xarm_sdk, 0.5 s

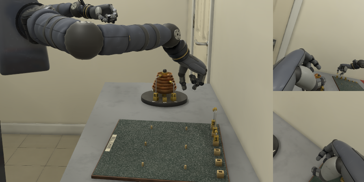R 501 -426 131, 6 29 -96, 97 -25 -2, 9, tips 15 30 124, 15 64 125, 6 44 74, -10 40 66, -21 39 60. L 435 70 310, -14 -92 -35, -91 27 -33, 11, tips 15 -28 124, 15 -65 126, 6 -43 74, -10 -40 67, -21 -39 59. Base. Camera -248 -1460 491, 45 85 -29, 88 -47 0
right.set_servo_cartesian([500.8, -426.1, 130.5, -179.1, -17.0, 75.0])
right.set_gripper_position(78)
right.move_thumb(15.4, 30.1, 124.2)
right.move_index(15.0, 64.3, 125.3)
right.move_middle(6.1, 43.6, 74.0)
right.move_ring(-9.7, 40.4, 65.9)
right.move_little(-21.3, 39.1, 59.6)
left.set_servo_cartesian([435.2, 69.6, 310.5, -137.2, -61.1, -145.5])
left.set_gripper_position(100)
left.move_thumb(14.7, -28.1, 124.1)
left.move_index(15.4, -65.2, 125.5)
left.move_middle(5.8, -43.5, 74.2)
left.move_ring(-10.2, -40.2, 66.5)
left.move_little(-21.2, -39.3, 59.2)
base.move(0.0, 0.0, 0.0)

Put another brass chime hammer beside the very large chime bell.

right.set_servo_cartesian([450.2, -533.5, 126.4, -179.4, -14.1, 63.7])
right.set_gripper_position(80)
right.move_thumb(15.5, 30.2, 124.3)
right.move_index(14.8, 64.1, 125.3)
right.move_middle(5.8, 43.3, 73.6)
right.move_ring(-9.8, 41.1, 65.8)
right.move_little(-20.6, 38.8, 59.7)
left.set_servo_cartesian([435.3, 69.7, 310.5, -137.2, -61.0, -145.4])
left.set_gripper_position(102)
left.move_thumb(14.9, -28.6, 124.1)
left.move_index(15.3, -65.0, 125.5)
left.move_middle(5.7, -43.5, 74.3)
left.move_ring(-10.3, -40.1, 66.1)
left.move_little(-20.7, -39.3, 59.3)
